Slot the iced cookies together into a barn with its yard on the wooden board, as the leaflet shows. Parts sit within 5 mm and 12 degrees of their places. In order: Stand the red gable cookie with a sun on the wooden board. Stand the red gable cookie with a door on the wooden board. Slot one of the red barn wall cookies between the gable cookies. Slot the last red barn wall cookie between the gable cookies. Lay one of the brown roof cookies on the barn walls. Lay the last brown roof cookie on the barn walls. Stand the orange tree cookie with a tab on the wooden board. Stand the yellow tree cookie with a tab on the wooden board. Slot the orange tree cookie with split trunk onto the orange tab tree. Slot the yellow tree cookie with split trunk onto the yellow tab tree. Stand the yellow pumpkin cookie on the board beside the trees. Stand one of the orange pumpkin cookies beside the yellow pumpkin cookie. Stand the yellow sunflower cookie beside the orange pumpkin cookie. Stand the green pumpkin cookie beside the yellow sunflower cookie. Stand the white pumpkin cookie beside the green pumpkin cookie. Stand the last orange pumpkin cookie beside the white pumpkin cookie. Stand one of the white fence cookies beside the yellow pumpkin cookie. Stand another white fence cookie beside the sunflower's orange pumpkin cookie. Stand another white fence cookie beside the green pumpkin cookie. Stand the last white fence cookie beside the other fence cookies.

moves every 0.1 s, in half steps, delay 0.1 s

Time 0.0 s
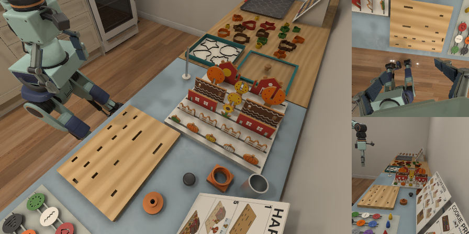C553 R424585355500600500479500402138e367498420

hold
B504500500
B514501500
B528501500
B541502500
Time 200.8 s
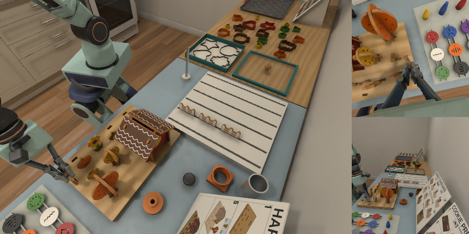C553 R417633298528594481443500418006e391514382

R500514500
R500508500
hold
hold
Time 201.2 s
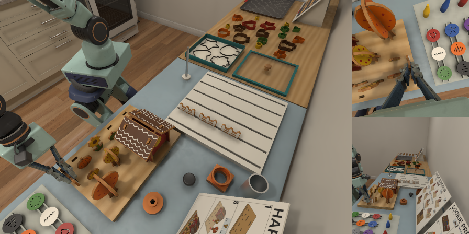C553 R417636298528594481443500418006e391515381

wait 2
R502502499
R502504499
R502506499
R502508499
R500510500
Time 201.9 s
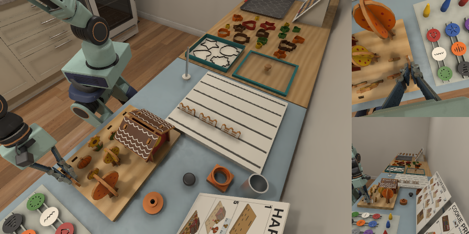C553 R418637298528594481443500418006e391516380

R500510500
R500508500
R501508502
R501510502
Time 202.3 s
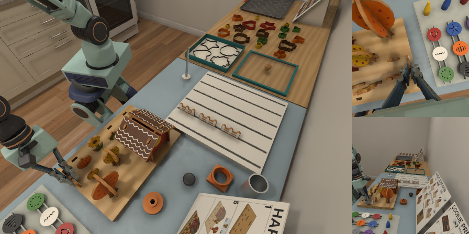C553 R418639298528594481443500418006e391517379

R500508500
R500506500
hold
R500500500500500500505
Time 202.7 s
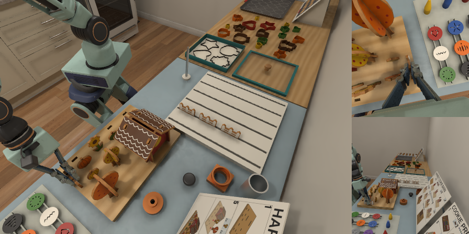C553 R418640298528594481443500418006e390517379

hold
hold
hold
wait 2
R495486503500500500510
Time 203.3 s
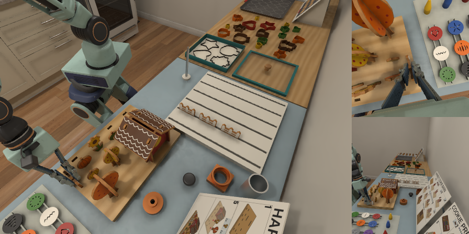C553 R418640298528594481443500418012e390517379

R490468506
R486444511
R486424516
R497408518
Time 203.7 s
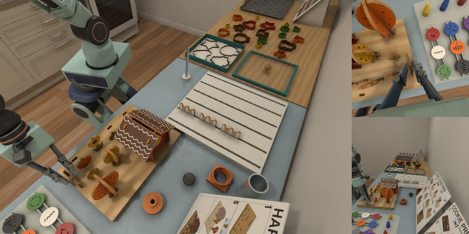C553 R416636299528594481443500418022e391514383

R511402522501500502500
R530408531504500502500
R549422543505500504500
R566446551506500506500
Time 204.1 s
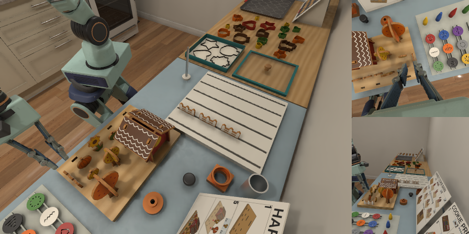C553 R418613305527594481443500418022e398505396

R579464557506498506500
R587482559506498506500
R587494559507500508500
R587502559507500508500
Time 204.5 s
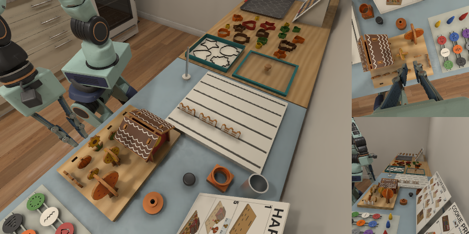C553 R434605317523596484443500418022e409500407

R587506559506500506500
R588506561506500506500
R586504560506500506500
R588504561506498506500
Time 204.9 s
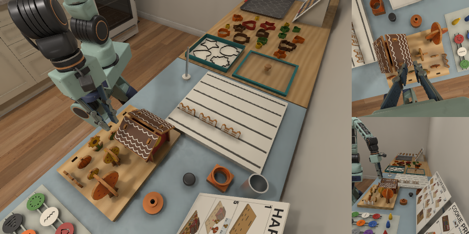C553 R453605330517598488443500418022e415498413

R588506561506498506500
R590506560507500508500
R588506561507500508500
R588504561506500506500e511506472
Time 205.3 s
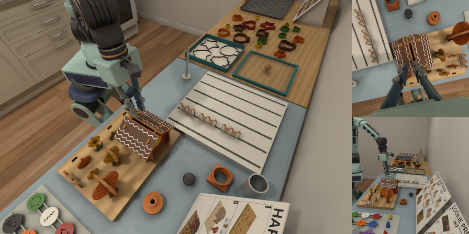C553 R472606343511599492443500418022e419498414

R585504559505500504500
R583508555505500504500
R582514553506500506500
R574520549506500506500
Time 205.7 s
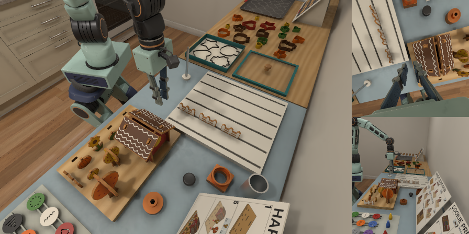C553 R491608356506600496443500418022e423500407

R566526544505500504500
R556536538504500502500
R548542532
R536548525503500501500
